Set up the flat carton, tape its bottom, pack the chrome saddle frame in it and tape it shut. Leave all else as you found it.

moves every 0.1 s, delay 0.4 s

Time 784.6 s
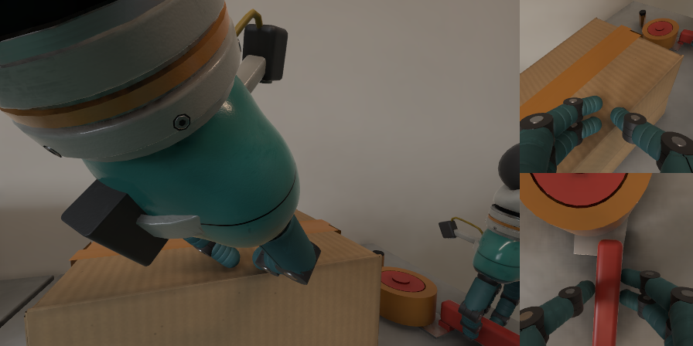C506 R578563339490598519588500548023t500480645i512521646m488519646e626459287 L499519299517563576586528457008t500513645i512488647m488488646e416464254

hold
hold
R500498501
R500485502
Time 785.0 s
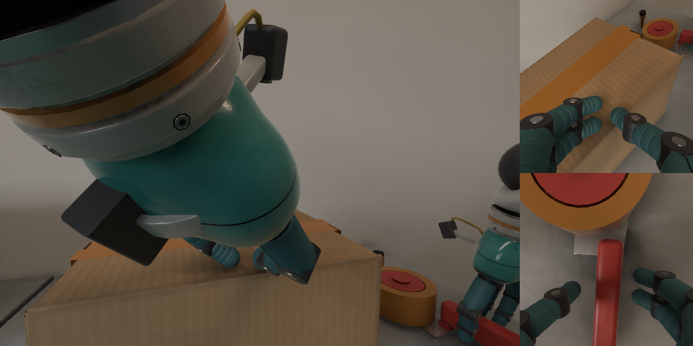C506 R578563339490598518588500548050t500466646i512534646m488533646e626459287 L499519299517563576586528457008t500513645i512488647m488488646e416464254

R499472503
R496468508
R492468515
R490470521
R489473522
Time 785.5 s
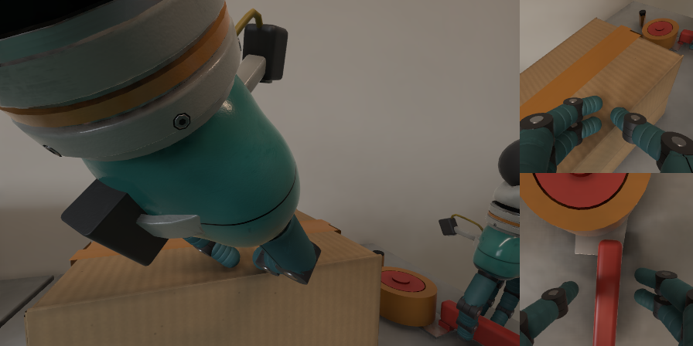C506 R578560339490598519588500548054t500464646i512535646m488535646e626458286 L499519299517563576586528457008t500513645i512488647m488488646e416464254

R492484515
R497495505
R500500501
hold
